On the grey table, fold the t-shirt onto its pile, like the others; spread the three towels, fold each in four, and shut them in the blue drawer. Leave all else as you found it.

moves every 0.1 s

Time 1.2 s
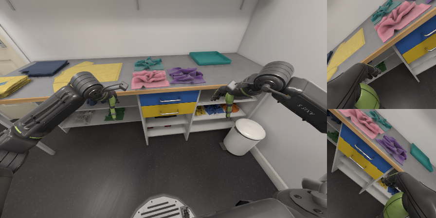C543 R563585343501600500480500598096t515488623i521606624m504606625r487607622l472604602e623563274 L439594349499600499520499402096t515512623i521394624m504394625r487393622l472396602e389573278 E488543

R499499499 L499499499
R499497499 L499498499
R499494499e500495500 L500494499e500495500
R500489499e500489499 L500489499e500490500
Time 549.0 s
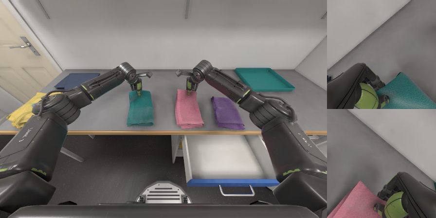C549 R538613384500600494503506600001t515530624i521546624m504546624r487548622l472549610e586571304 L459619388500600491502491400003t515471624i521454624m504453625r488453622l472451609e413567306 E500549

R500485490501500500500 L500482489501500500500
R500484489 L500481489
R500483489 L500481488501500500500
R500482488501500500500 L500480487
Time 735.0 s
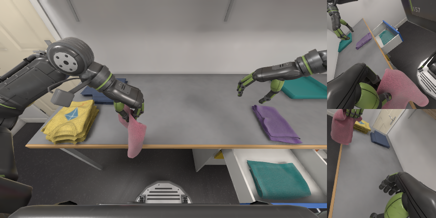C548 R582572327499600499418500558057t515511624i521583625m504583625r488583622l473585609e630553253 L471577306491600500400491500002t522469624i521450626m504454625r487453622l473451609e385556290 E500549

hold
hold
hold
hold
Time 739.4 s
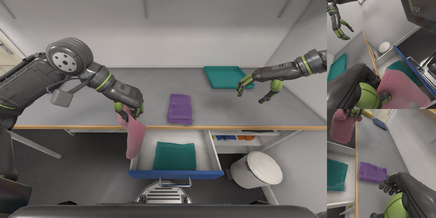C548 R582572327500600500418500558057t515511624i521583625m504583625r488583622l473585609e627553253 L471577306491600500400491500002t522468624i521449626m504454625r487453622l473451609e382556289 E500549

B500480500
B500488500
hold
hold
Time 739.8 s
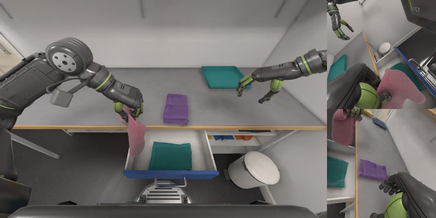C548 R581572327500600500418500558057t515511624i521583625m504583625r488583622l473585609e629553253 L471577306491600500400491500002t522468624i521449626m504454625r487453622l473451609e384556289 E500549

hold
hold
hold
hold
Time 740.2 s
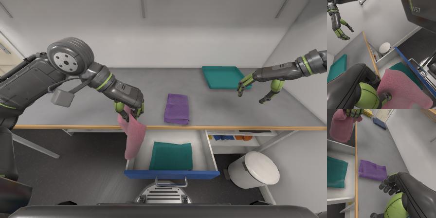C548 R582572327500600500418500558057t515511624i521583625m504583625r488583622l473585609e630553253 L471577306491600500400491500002t522468624i521449626m504454625r487453622l473451609e385556290 E500549

hold
hold
hold
hold
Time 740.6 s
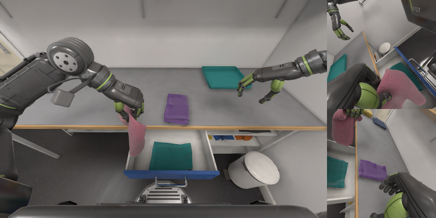C548 R582572327500600500418500558057t515511624i521583625m504583625r488583622l473585609e630553253 L471577306491600500400491500002t522468624i521449626m504454625r487453622l473451609e385556290 E500549

hold
hold
hold
hold
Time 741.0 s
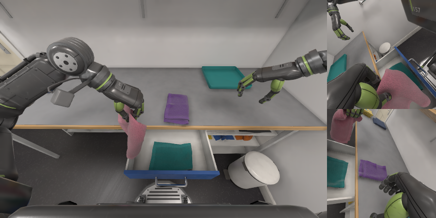C548 R582572327500600500418500558057t515511624i521583625m504583625r488583622l473585609e630553253 L471577306491600500400491500002t522468624i521449626m504454625r487453622l473451609e385556290 E500549

hold
hold
hold
hold
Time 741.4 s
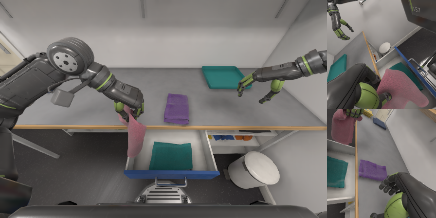C548 R582572327500600500418500558057t515511624i521583625m504583625r488583622l473585609e630553253 L471577306491600500400491500002t522468624i521449626m504454625r487453622l473451609e385556290 E500549

hold
hold
hold
hold
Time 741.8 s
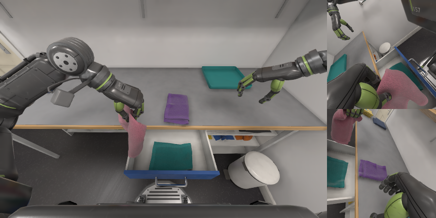C548 R582572327500600500418500558057t515511624i521583625m504583625r488583622l473585609e630553253 L471577306491600500400491500002t522468624i521449626m504454625r487453622l473451609e385556290 E500549

hold
hold
hold
hold
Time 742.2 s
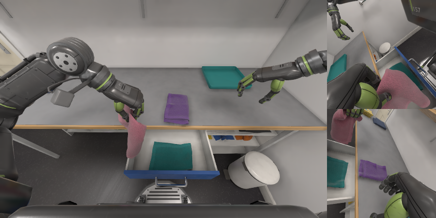C548 R582572327500600500418500558057t515511624i521583625m504583625r488583622l473585609e630553253 L471577306491600500400491500002t522468624i521449626m504454625r487453622l473451609e385556290 E500549

hold
Li496528485
hold
hold
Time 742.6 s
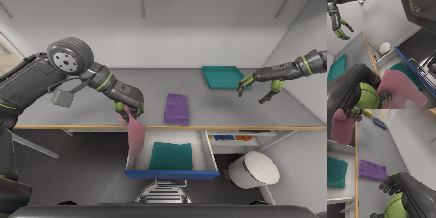C548 R582572327500600500418500558057t515511624i521583625m504583625r488583622l473585609e630553253 L471577306491600500400491500002t522469624i521450626m504454625r487453622l473451609e385556290 E500549

hold
hold
hold
hold
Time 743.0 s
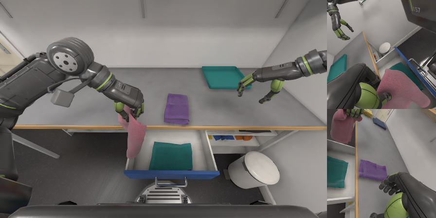C548 R582572327500600500418500558057t515511624i521583625m504583625r488583622l473585609e630553253 L471577306491600500400491500002t522469624i521450626m504454625r487453622l473451609e385556290 E500549

hold
hold
hold
hold
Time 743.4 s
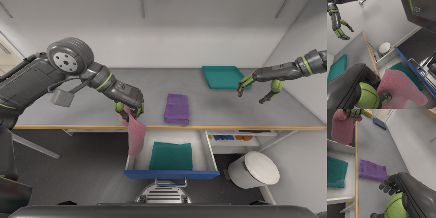C548 R582572327500600500418500558057t515511624i521583625m504583625r488583622l473585609e630553253 L471577306491600500400491500002t522469624i521450626m504454625r487453622l473451609e385556290 E500549

hold
hold
hold
hold
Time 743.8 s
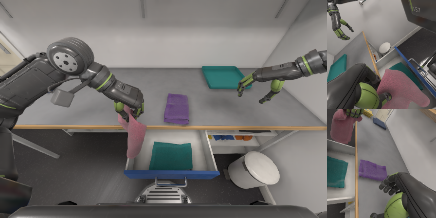C548 R582572327500600500418500558057t515511624i521583625m504583625r488583622l473585609e630553253 L471577306491600500400491500002t522469624i521450626m504454625r487453622l473451609e385556290 E500549

hold
hold
hold
hold
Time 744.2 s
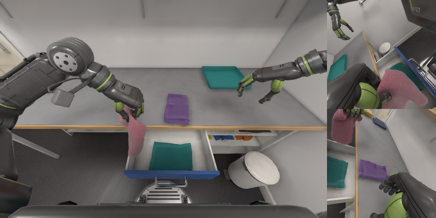C548 R582572327500600500418500558057t515511624i521583625m504583625r488583622l473585609e630553253 L471577306491600500400491500002t522469624i521450626m504454625r487453622l473451609e385556290 E500549

hold
hold
hold
hold
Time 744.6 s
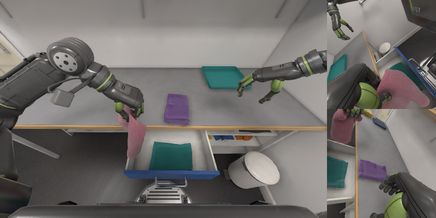C548 R582572327500600500418500558057t515511624i521583625m504583625r488583622l473585609e630553253 L471577306491600500400491500002t522469624i521450626m504454625r487453622l473451609e385556290 E500549

hold
hold
hold
hold
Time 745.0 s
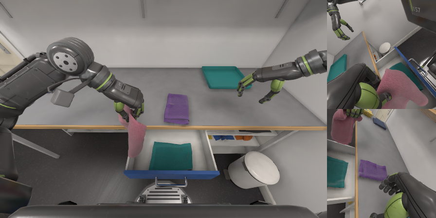C548 R582572327500600500418500558057t515511624i521583625m504583625r488583622l473585609e630553253 L471577306491600500400491500002t522469624i521450626m504454625r487453622l473451609e385556290 E500549

hold
hold
hold
hold
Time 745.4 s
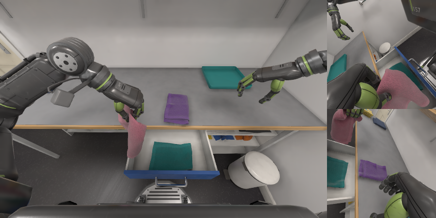C548 R582572327500600500418500558057t515511624i521583625m504583625r488583622l473585609e630553253 L471577306491600500400491500002t522469624i521450626m504454625r487453622l473451609e385556290 E500549

hold
hold
hold
hold
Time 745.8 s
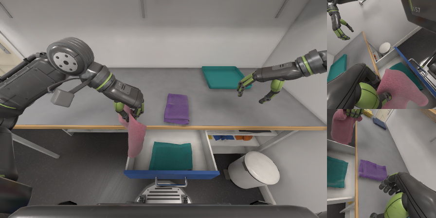C548 R582572327500600500418500558057t515511624i521583625m504583625r488583622l473585609e630553253 L471577306491600500400491500002t522469624i521450626m504454625r487453622l473451609e385556290 E500549

hold
hold
hold
hold
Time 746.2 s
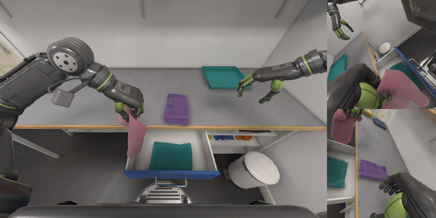C548 R582572327500600500418500558057t515511624i521583625m504583625r488583622l473585609e630553253 L471577306491600500400491500002t522469624i521450626m504454625r487453622l473451609e385556290 E500549

hold
hold
hold
hold
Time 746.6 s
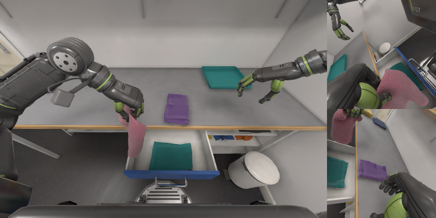C548 R582572327500600500418500558057t515511624i521583625m504583625r488583622l473585609e630553253 L471577306491600500400491500002t522469624i521450626m504454625r487453622l473451609e385556290 E500549

hold
hold
hold
hold
hold
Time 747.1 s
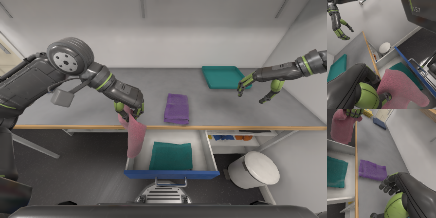C548 R582572327500600500418500558057t515511624i521583625m504583625r488583622l473585609e630553253 L471577306491600500400491500002t522469624i521450626m504454625r487453622l473451609e385556290 E500549

hold
hold
hold
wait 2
L505503499
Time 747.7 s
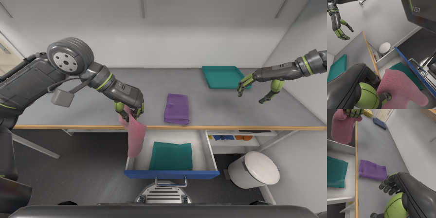C548 R582572327500600500418500558057t515511624i521583625m504583625r488583622l473585609e630553253 L471577306491600500400491500002t522469624i521450626m504454625r487453622l473451609e385556290 E500549

L510508499
L513511499
L513512499
L512513499
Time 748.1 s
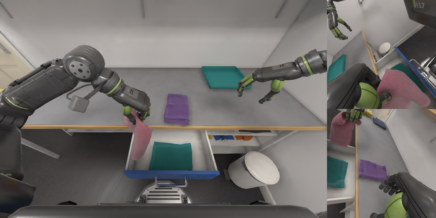C548 R582572327500600500418500558057t515511624i521583625m504583625r488583622l473585609e630553253 L477582306491600500400491500002t522469624i521450626m504454625r487453622l473451609e388558293 E500549

L511514499
L509516499
L508518499
L505519499
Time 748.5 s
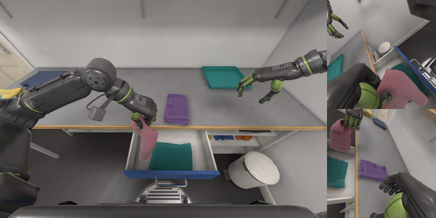C548 R582572327500600500418500558057t515511624i521583625m504583625r488583622l473585609e630553253 L482590306491600500400491500002t522469624i521450626m504454625r487453622l473451609e391562295 E500549

L503521499
L501523499
L501525499
L500525499
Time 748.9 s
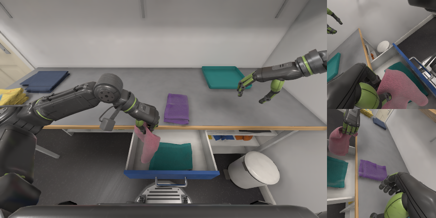C548 R582572327500600500418500558057t515511624i521583625m504583625r488583622l473585609e630553253 L483600306492600500400492500002t522469624i521450626m504454625r487453622l473451609e391567294 E500549

L499524499
L498523500500500501500
L496522500500500502500
L495520499500500502500
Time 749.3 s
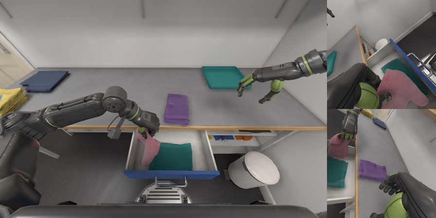C548 R582572327500600500418500558057t515511624i521583625m504583625r488583622l473585609e630553253 L482611306490600500400490500002t522469624i521450626m504454625r487453622l473451609e391573292 E500549

L495518499501500502500
L500517499501500503500
L505516499500500505500e510504508
L511515499500500505500e517502513
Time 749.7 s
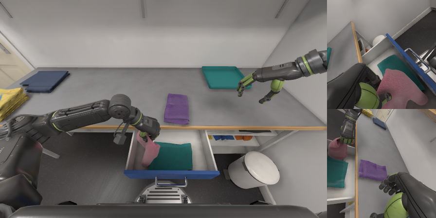C548 R582571327500600500418500558057t515511624i521583625m504583625r488583622l473585609e630553253 L483619306485599500401485500002t522469624i521450626m504454625r487453622l473451609e393576292 E500549

L515513500500500505500e520505514
L515513499500500504500
L514513499500500503500
L514512499500500503500
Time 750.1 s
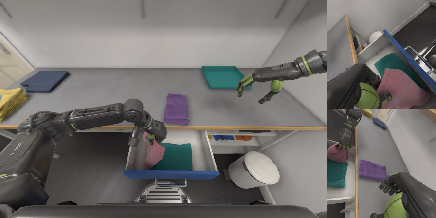C549 R582572327500600500418500558057t515511624i521583625m504583625r488583622l473585609e629553253 L489626306479598500402479500002t522469624i521450626m504454625r487453622l473451609e401579297 E500549

L514512499
L514511499501500502500
L514510499500500502500
L513509499500500502500
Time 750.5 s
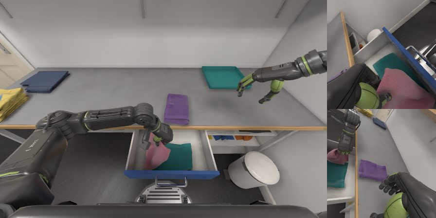C548 R582572327500600500418500558057t515511624i521583625m504583625r488583622l473585609e629553253 L495631306476597500403476501002t522469624i521450626m504454625r487453622l473451609e409582301 E500549

L511509499500500502500
L506505499
Lt500457477
hold
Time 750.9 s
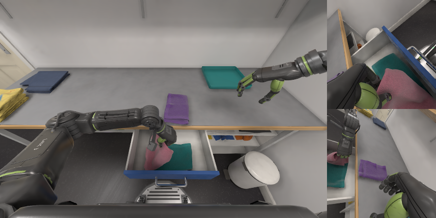C549 R582572327500600500418500558057t515511624i521583625m504583625r488583622l473585609e629553253 L498634306474597500403474501002t522469624i521450626m504454625r487453622l473451609e412583302 E500549

hold
hold
hold
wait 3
L498493499500500499500
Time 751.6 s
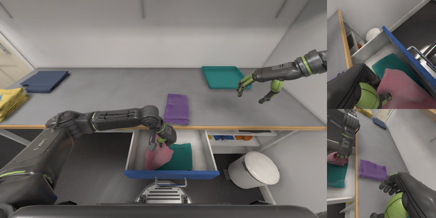C548 R582572327500600500418500558057t515511624i521583625m504583625r488583622l473585609e629553253 L498634306474597500403474501002t522469624i521450626m504454625r487453622l473451609e412583302 E500549

L496487499500500498500
L494484499500500498500
L493483499500500498500
L492482499500500497500
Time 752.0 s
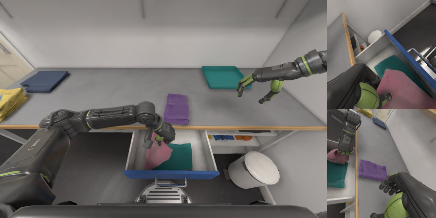C548 R582572327500600500418500558057t515511624i521583625m504583625r488583622l473585609e629553253 L497628306478597500403478500002t522469624i521450626m504454625r487453622l473451609e409581301 E500549

L490481499500500497500
L488480499500500497500
L486480499500500497500
L484480499500500497500
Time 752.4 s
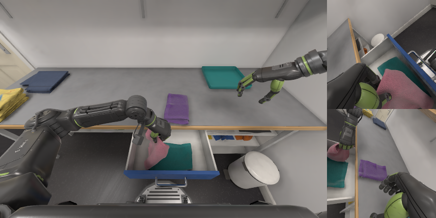C548 R582572327500600500418500558057t515511624i521583625m504583625r488583622l473585609e629553253 L492620306483598500402483500002t522469624i521450626m504454625r487453622l473451609e402577299 E500549

L482481499500500497500
L481484499500500497500
L481487499500500497500
L481491499500500498500
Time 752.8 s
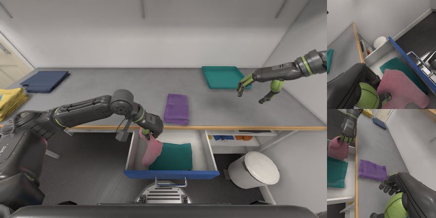C548 R582572327500600500418500558057t515511624i521583625m504583625r488583622l473585609e630553253 L484613306487599500401487500002t522468624i521449626m504454625r487453622l473451609e394574294 E500549

L481495500500500498500
L481497499
L481497499500500499500
L482497499500500499500
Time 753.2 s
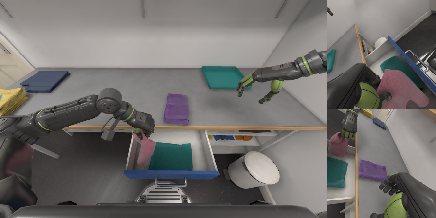C548 R582572327500600500418500558057t515511624i521583625m504583625r488583622l473585609e630553253 L477611306490599500401490500002t522468624i521449626m504454625r487453622l473451609e386572288 E500549

L483498499e485493487
L485499499500500499500
L487499499
L492499499
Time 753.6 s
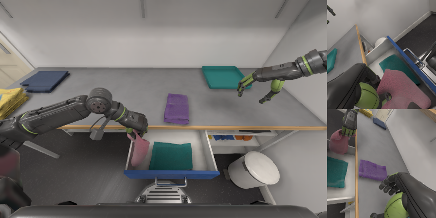C548 R582571327500600500418500558057t515511624i521583625m504583625r488583622l473585609e630553253 L470611306491600500400491500002t522468624i521449626m504454625r487453622l473451609e381570282 E500549

hold
hold
hold
hold
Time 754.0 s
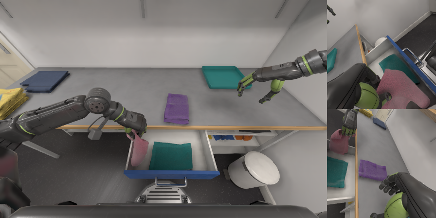C548 R582572327500600500418500558057t515511624i521583625m504583625r488583622l473585609e630553253 L470611306491600500400491500002t522468624i521449626m504454625r487453622l473451609e381570282 E500549

hold
hold
hold
hold
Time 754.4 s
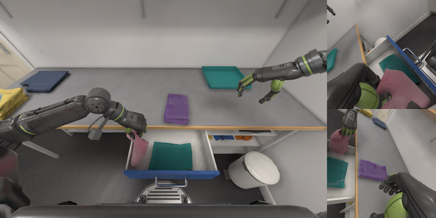C548 R582571327500600500418500558057t515511624i521583625m504583625r488583622l473585609e630553253 L470611306491600500400491500002t522468624i521449626m504454625r487453622l473451609e381570282 E500549

hold
hold
hold
hold
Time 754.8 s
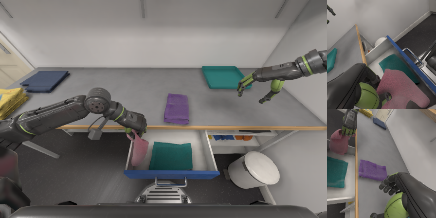C548 R582571327500600500418500558057t515511624i521583625m504583625r488583622l473585609e630553253 L470611306491600500400491500002t522468624i521449626m504454625r487453622l473451609e381570282 E500549

hold
hold
hold
hold
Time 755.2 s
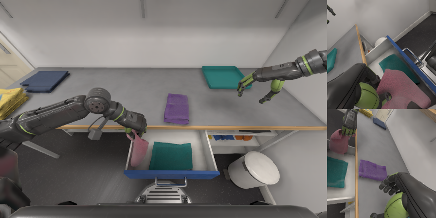C548 R582571327500600500418500558057t515511624i521583625m504583625r488583622l473585609e630553253 L470611306491600500400491500002t522468624i521449626m504454625r487453622l473451609e381570282 E500549

hold
hold
hold
hold
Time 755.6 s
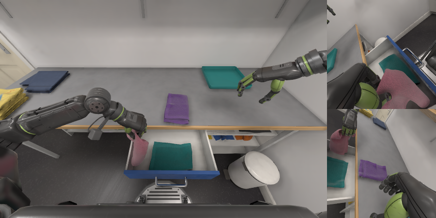C548 R582571327500600500418500558057t515511624i521583625m504583625r488583622l473585609e630553253 L470611306491600500400491500002t522468624i521449626m504454625r487453622l473451609e381570282 E500549

hold
hold
hold
hold
hold
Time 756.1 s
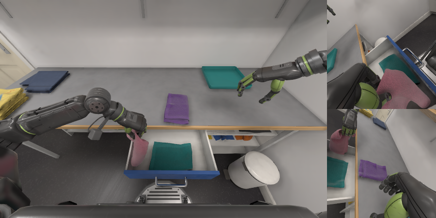C548 R582571327500600500418500558057t515511624i521583625m504583625r488583622l473585609e630553253 L470611306491600500400491500002t522468624i521449626m504454625r487453622l473451609e381570282 E500549

hold
hold
hold
L499503499
L500508499500500501500
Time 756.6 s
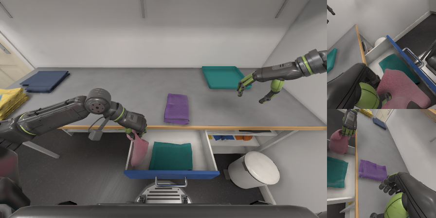C548 R582571327500600500418500558057t515511624i521583625m504583625r488583622l473585609e630553253 L470612306491600500400491500002t522468624i521449626m504454625r487453622l473451609e381570282 E500549

L501511500500500502500
L501512499500500502500
L502513499500500502500
L502513499501500503500
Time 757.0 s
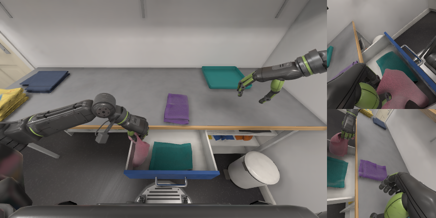C548 R582571327500600500418500558057t515511624i521583625m504583625r488583622l473585609e630553253 L471618306488599500401488501002t522468624i521449626m504454625r487453622l473451609e382573283 E500549

L503515499501500503500
L504516499500500502500
L505517500500500503500
L506517499500500503500
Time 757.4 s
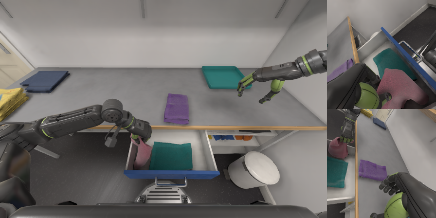C548 R582571327500600500418500558057t515511624i521583625m504583625r488583622l473585609e630553253 L473626306483599500401483501002t522468624i521449626m504454625r487453622l473451609e385576285 E500549

L508513499500500503500
L511509499
L514506499500500502500
L516505499500500502500
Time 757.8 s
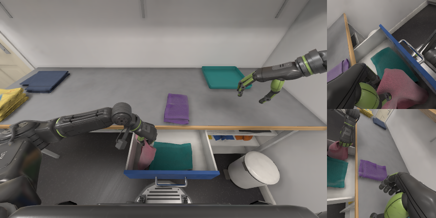C548 R582571327500600500418500558057t515511624i521583625m504583625r488583622l473585609e630553253 L478630306480598500402480501002t522468624i521449626m504454625r487453622l473451609e391580289 E500549

L519504499501500502500
L520503499501500502500
L520502499500500502500
L519503499500500502500
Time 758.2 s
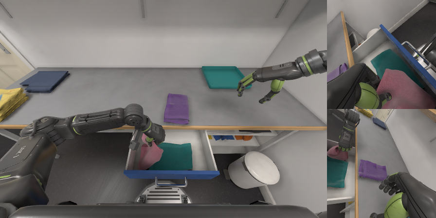C548 R582572327500600500418500558057t515511624i521583625m504583625r488583622l473585609e629553253 L487632306477597500403477501002t522468624i521449626m504454625r487453622l473451609e399582295 E500549

L519503499500500502500
L519503499500500502500
L517504499
L514505499500500501500
